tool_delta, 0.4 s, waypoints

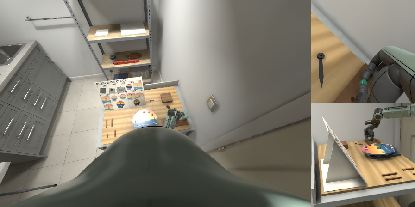R 238 948 423, 0 100 0, 92 0 38, 1, tips 22 41 128, 24 70 131, 8 52 82, -13 49 73. Base. Camera 968, 0 85 53, 100 0 0

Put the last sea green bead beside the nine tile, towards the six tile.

R500500491500500500499t501508497i502491496m500501495r500502495 B500500499
